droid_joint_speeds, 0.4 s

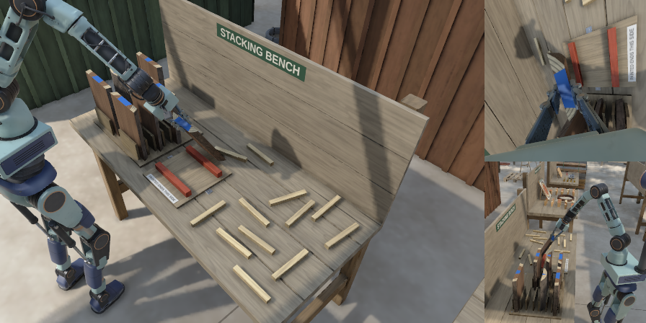R joints 53 31 -9 107 57 30 -1, 396 -455 258, 48 -15 -86, -82 25 -51, 23. Torso joints 446. Base. Camera -470 -1215 1144, 63 36 -69, 51 -86 1

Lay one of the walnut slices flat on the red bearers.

[0.24, 0.07, 0.24, 0.13, 0.37, -0.16, -0.48, 1.00, 0.000, 0.000, 0.000, 0.000]
